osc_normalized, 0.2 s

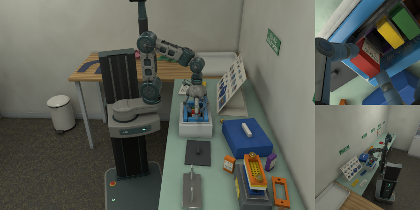R 191 393 993, 9 -4 -100, 29 96 -1, 43, tips 0 -31 157, 114 0 145, 0 31 157, -114 0 144. Base. Camera 1384 -17 1789, -85 14 -52, 19 98 -5

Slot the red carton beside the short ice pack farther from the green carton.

[-0.001, -0.002, -0.010, 0.030, 0.069, 0.000, 0.65, 0.000, 0.000, 0.000, 0.000, 0.000, 0.000, 0.000, 0.000, 0.000, 0.000, 0.000, 0.000, 0.000, 0.000, 0.000]
